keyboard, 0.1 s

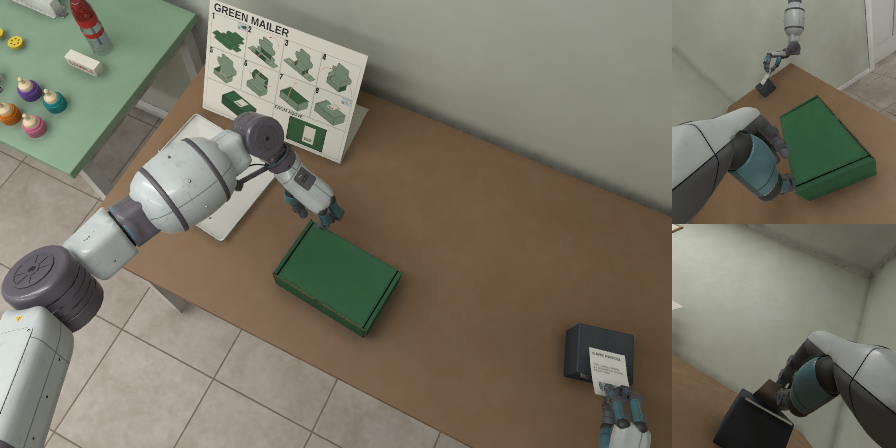R 565 1141 115, 20 47 86, 11 -88 45, 0, tips 22 48 152, 30 64 154, 6 64 154. L -48 1102 493, 3 100 -1, -89 3 45, 27, tips 22 -34 153, 30 -82 155, 5 -82 154. Base. Camera 1260, 0 92 40, 100 0 0

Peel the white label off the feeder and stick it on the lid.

R> a3 r14 s13
